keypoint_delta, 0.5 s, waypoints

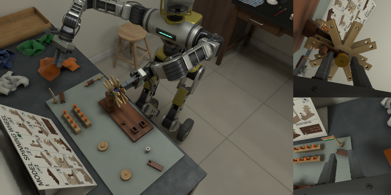R -415 733 811, -38 77 -51, -73 9 68, 24. L -101 804 722, -76 -1 -65, 21 -95 -22, 36. Base. Camera 938, 1 77 64, 100 -2 0

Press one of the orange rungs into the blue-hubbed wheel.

R502504489495496497504504503 L512500511498505501499496500 B500500500
